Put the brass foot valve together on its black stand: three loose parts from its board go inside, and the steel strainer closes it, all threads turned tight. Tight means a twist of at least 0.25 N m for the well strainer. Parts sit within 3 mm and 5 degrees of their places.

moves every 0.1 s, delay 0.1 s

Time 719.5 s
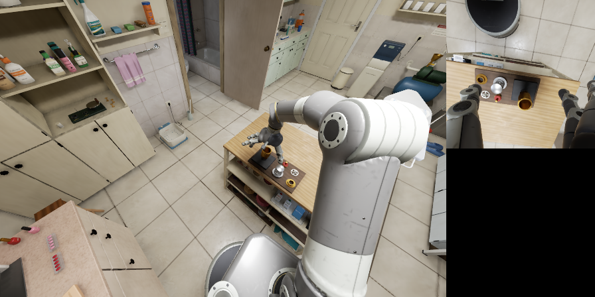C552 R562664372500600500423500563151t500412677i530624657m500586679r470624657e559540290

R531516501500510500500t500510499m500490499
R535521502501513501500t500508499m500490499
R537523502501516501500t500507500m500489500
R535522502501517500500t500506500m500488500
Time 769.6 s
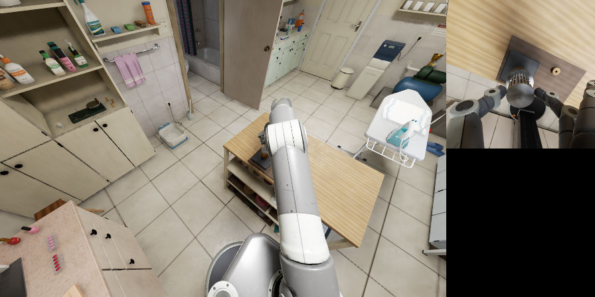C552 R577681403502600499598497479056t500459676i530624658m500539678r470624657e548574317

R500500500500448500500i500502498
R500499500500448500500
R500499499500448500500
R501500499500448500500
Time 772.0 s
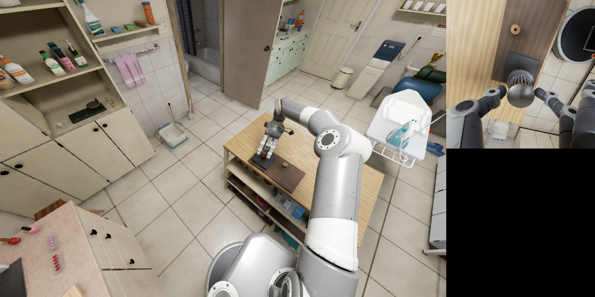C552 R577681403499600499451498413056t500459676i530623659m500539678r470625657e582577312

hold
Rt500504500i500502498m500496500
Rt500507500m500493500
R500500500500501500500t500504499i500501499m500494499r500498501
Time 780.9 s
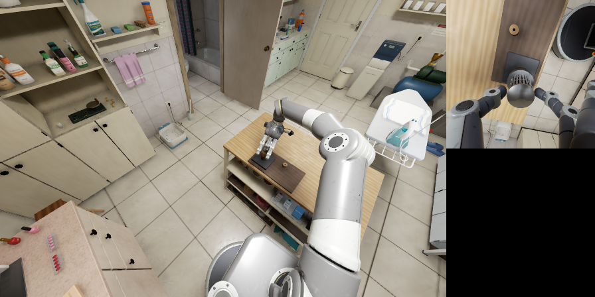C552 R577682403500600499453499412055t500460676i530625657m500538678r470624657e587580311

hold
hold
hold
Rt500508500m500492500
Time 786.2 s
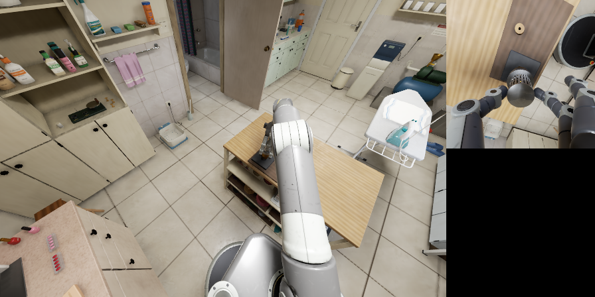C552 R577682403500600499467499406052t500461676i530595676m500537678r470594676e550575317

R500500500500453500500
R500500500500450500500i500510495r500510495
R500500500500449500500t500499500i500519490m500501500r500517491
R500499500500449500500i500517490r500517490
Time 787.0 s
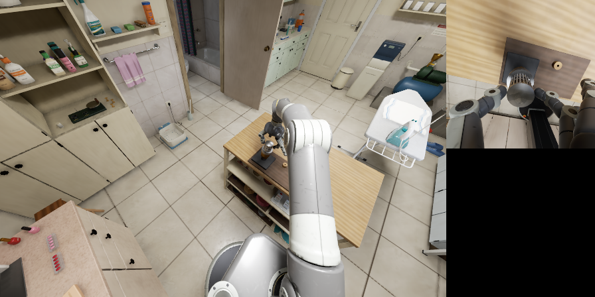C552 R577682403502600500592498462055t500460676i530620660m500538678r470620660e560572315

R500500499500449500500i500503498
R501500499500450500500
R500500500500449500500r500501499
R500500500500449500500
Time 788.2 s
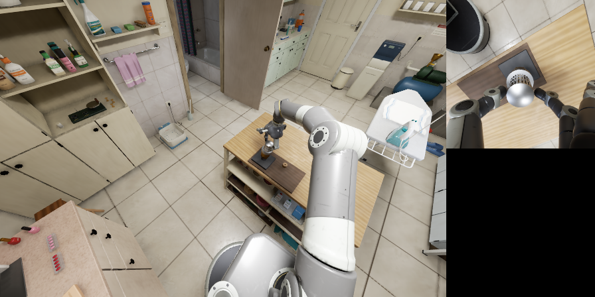C552 R577682403499600502460498591055t500460676i530624657m500538678r470625657e578573312

R500500500500452499500
R500500500500452499500
R500500500500452500500
R501500500500452500500
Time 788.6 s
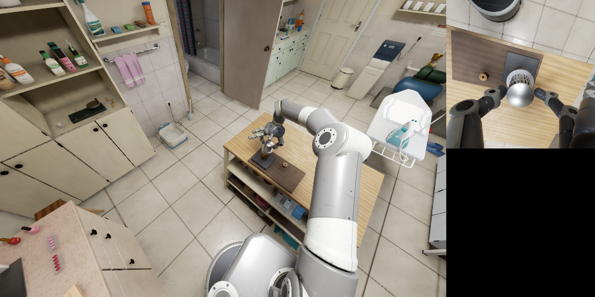C552 R577682403499600501408499538055t500460676i530624657m500538678r470625657e581575311

R501500500500452500500
R500500500500452500500
R500500500500451500500
R500500500500451500500e510509500
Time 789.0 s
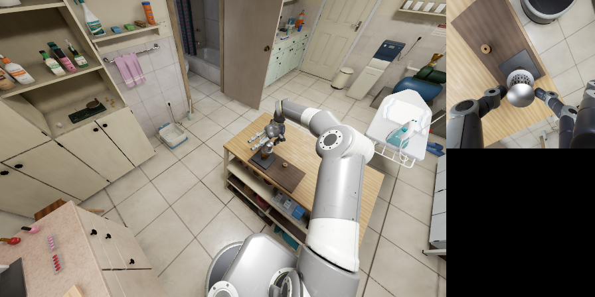C552 R577682403498600500407498464055t500460676i530624657m500538678r470625657e584578311

R500501500500452500500e518516499
R500500500500458500500e521519498
R500500500500470499500
R500500500500482499500
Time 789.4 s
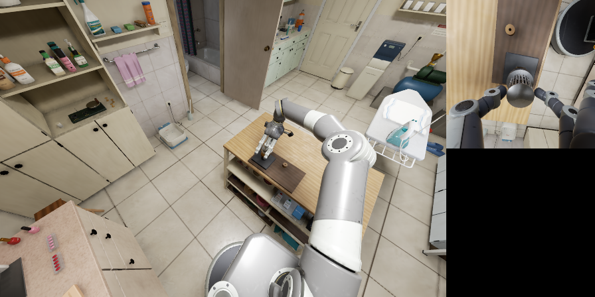C552 R577682403499600499450498413055t500460676i530624657m500538678r470625657e591583311

hold
R500500500500499500500
hold
hold
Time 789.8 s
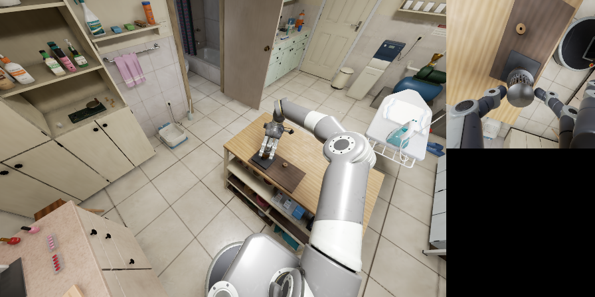C552 R577682403500600499460499408055t500460676i530624657m500538678r470625657e591583311

Rt500507500m500493500
R500500500500501500500t500501500m500498500e503503500
R500500500t500506499i500498501m500491498r500496503
R500500500500503501500t500502500i500500499m500496500r500500501
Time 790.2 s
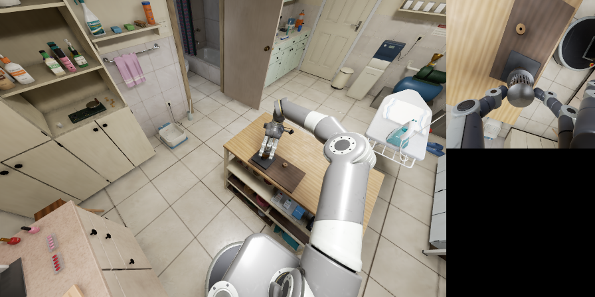C552 R577682403500600499459499409049t500463676i530623658m500535678r470624658e592584311

R500500500500512500500t500508499i500498501m500489498r500496504
R500500500500524500500t500512497i500497502m500482495r500493505
R500501499500537500500t500513497i500495504m500479494r500492506e487488502
R500500499500548500500t500514496i500495504m500479494r500492506e475479503
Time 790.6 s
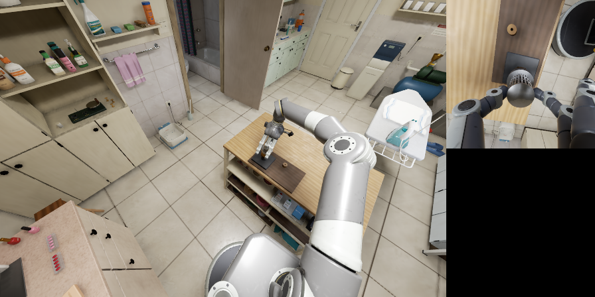C552 R577682403499600499423499436045t500465675i530612667m500533677r470616664e589581311

R499500499500553500500i500497502r500492505e468478505
R500500500500553500500t500514497i500498502r500492505e465481505
R500500500500552500500i500498501r500492505e467486504
R500500500500551500500i500498501r500492505
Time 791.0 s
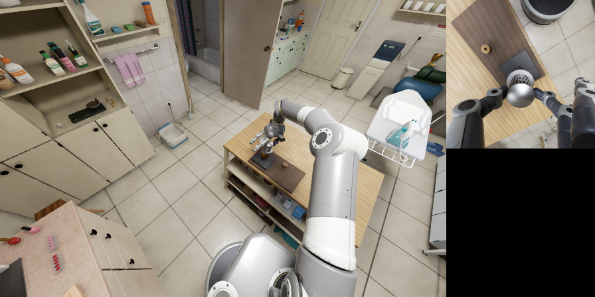C552 R577682403499600500400499503045t500465675i530610669m500533677r470607669e575574313

R500499500500550500500r500492505
R500500500500550500500r500491504
R500500500500551500500r500493504
R500500500500551500500
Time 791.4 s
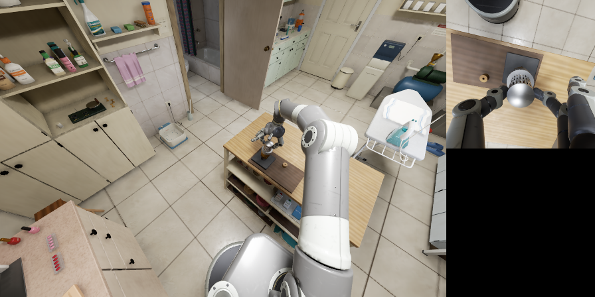C552 R577682403499600501432499573045t500465676i530603673m500533677r470597675e569572313

R500500500500550500500
R500500500500550500500
R500500500500551500500
R500500500500552500500
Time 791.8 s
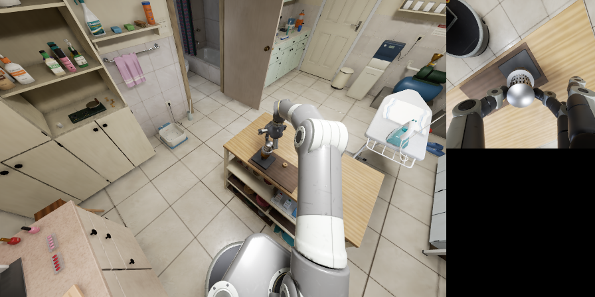C552 R577682403500600501504499600045t500465676i530603673m500533677r470596676e564571314

R500500500500553500500
R500500500500553500500e481501502
R500500500500553500500
R500500500500553500500
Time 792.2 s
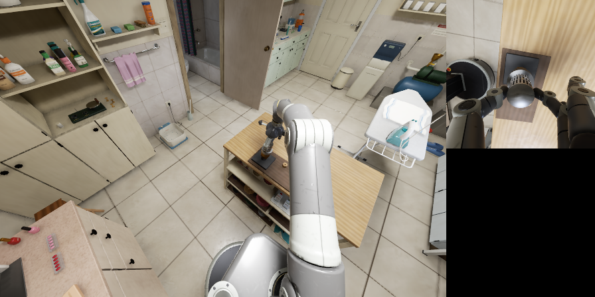C552 R577682403500600501576499565045t500465676i530603673m500533677r470596676e556572315

R500500500500553500500
R500500500500553499500
R500500500500553499500
R500500500500553500500
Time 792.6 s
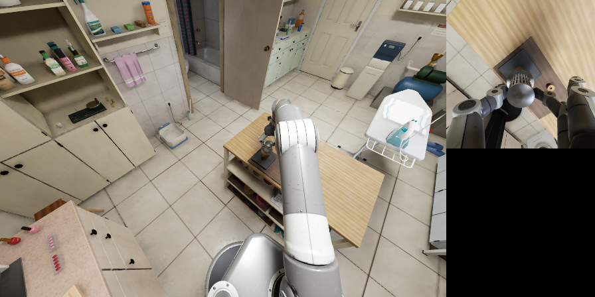C552 R577682403501600500599499487045t500465676i530603673m500533678r470596676e549574317

R500500500500553500500
R500500500500553500500
R500500500500553500500
R500500499500553500500
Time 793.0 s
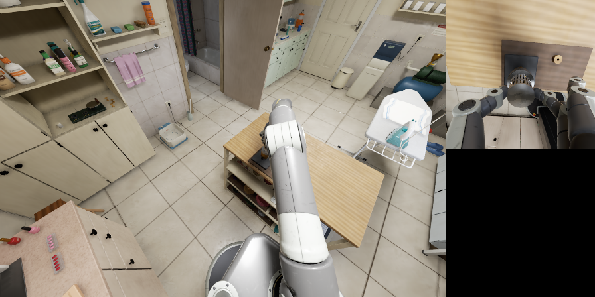C552 R577682403500600499557499418045t500465676i530603673m500533678r470596676e544578318

R500500499500553500500
R500500500500553500500
R500500500499545500500
R500500500499532500500
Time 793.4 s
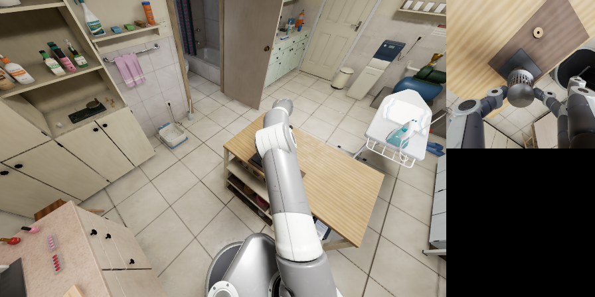C552 R577683403499600499483498401045t500465676i530603673m500533678r470596676e539582319

R500500500500518499500
R500500499500507499500
hold
hold
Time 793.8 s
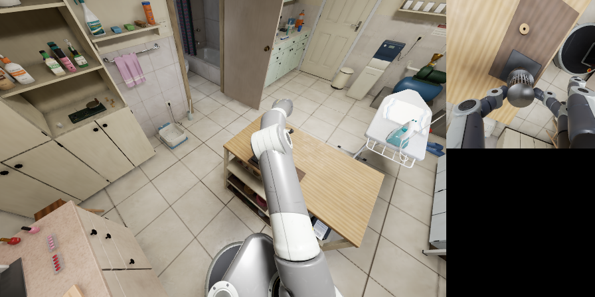C552 R577683403500600499467499406045t500465676i530603673m500533678r470596676e537582319

hold
R500500500500502500500
R500500500500510500500t500520494m500470490r500500499
R500500500500518500500t500523493m500466488
R500500500500522500500m500465487
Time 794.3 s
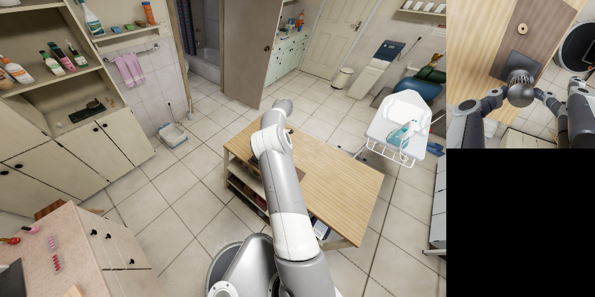C552 R577683403500600499457499410045t500465676i530603673m500533678r470595676e537583319

R500500500500523500500t500523492
R500500499500524500500i500505497r500499501e492508502
R500500499500523500500e487513502
R500500499500518500500e486515502
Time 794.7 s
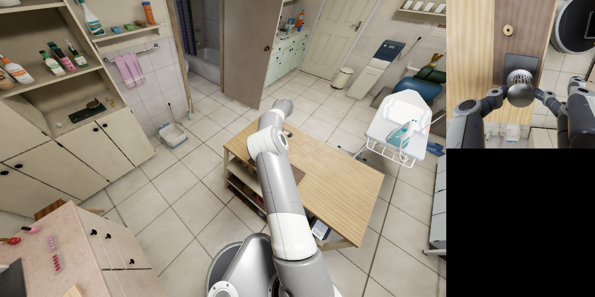C552 R577683403499600499429499429045t500465675i530604673m500533677r470595676e533587320

R500500499500513500500e487517502
R502500498500508500500
hold
R502500497
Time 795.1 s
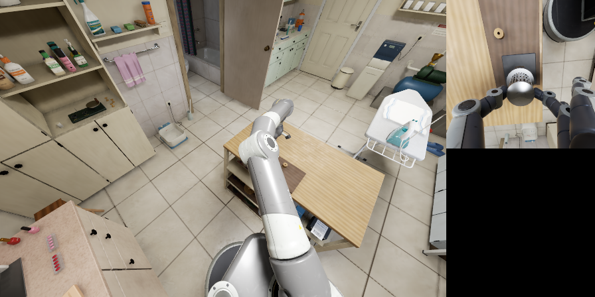C552 R576682404499600499420498440044t500465675i530608671m500532677r470594677e530591320

hold
Rt500518495m500473492
R502499497t500506499m500491498
R502497497t500499500m500501500
R502490497t500498500m500502500
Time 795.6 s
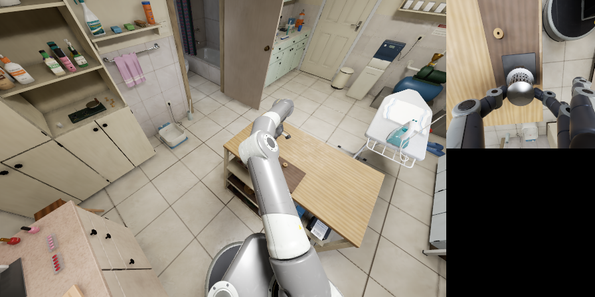C552 R576682403499600499420498441046t500464676i530608671m500533678r470594677e530591320

R501481498t500497500m500503500
R500472499t500497500m500503500
R500467498t500488500i500508494m500512500r500515492e495490496
R499466492t500481500i500507495m500519500r500517491e489490494
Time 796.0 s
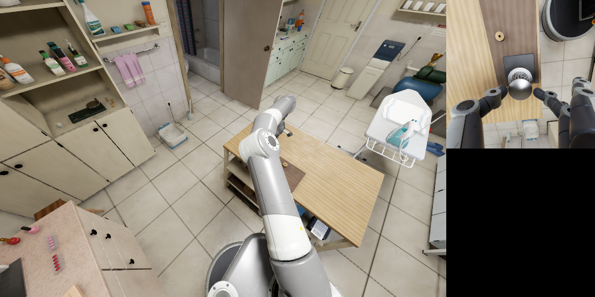C552 R577673403499600499419499442054t500460676i530608670m500537678r470595676e528586319

R497468485t500484500i500512490r500517490e487484491
R497471480r500516489
R498476478i500507494r500513490
R498484482i500505496r500509492
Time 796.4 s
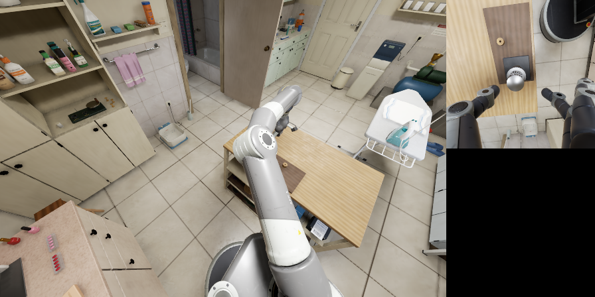C552 R576659396499600500419499442087t500444676i530615665m500555678r470618663e522577313

R498490488
R499495493i500506495r500505496
R500498496r500503497
Ri500505496
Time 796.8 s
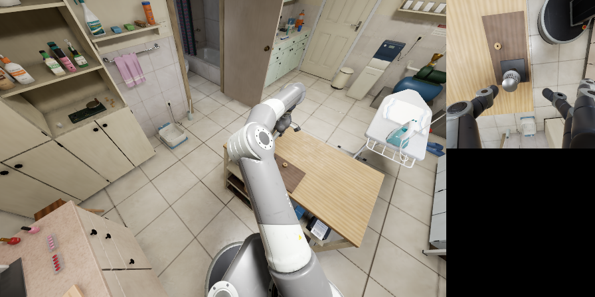C552 R575655391499600500419499441089t500443676i530618663m500555678r470621661e520574311

Ri500505496r500505496
R500500500i500505496r500503497
Ri500504496
Rr500505496
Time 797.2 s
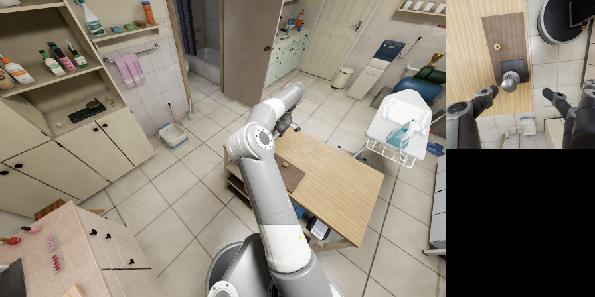C552 R575655391499600499419499441089t500443676i530623659m500555678r470620661e520574311

Ri500503497r500503497
Ri500505496
Rr500505496
Ri500502498
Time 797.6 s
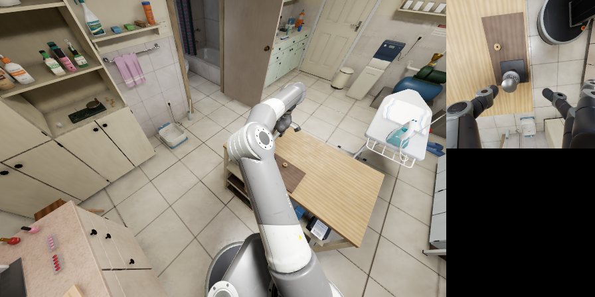C552 R575655391499600499419499441089t500443676i530624658m500555678r470618663e520574311

hold
hold
Rr500503497
hold
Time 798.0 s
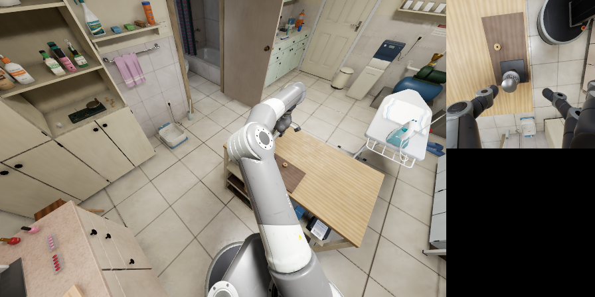C552 R575655391499600499419499441089t500443676i530625657m500555678r470623659e520574311

hold
hold
Rr500504496
hold
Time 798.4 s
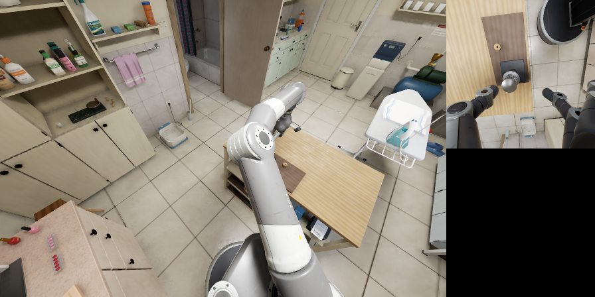C552 R575655391499600499419499441089t500443676i530625657m500555678r470622659e520574311

done
